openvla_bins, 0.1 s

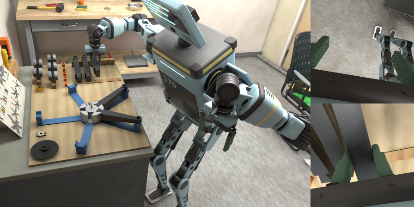R -360 -235 1713, -10 81 58, 95 -11 31, 34. L 204 118 994, -9 81 58, -61 -51 61, 110. Base. Camera 930, 9 -81 -58

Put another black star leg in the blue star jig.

127 135 110 128 124 126 1 128 128 128 128 128 128 255 128 128 128
